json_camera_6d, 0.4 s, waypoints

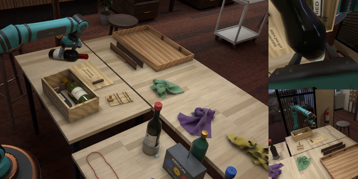R -416 -208 1631, -47 74 48, -59 14 -80, 72. Base. Camera 1063, 9 -80 -60
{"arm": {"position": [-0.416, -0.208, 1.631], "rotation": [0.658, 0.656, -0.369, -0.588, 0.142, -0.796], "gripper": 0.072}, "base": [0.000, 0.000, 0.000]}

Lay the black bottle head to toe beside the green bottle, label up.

{"arm": {"position": [-0.420, -0.145, 1.546], "rotation": [0.345, 0.935, -0.084, -0.665, 0.180, -0.725], "gripper": 0.062}, "base": [0.000, 0.000, 0.000]}
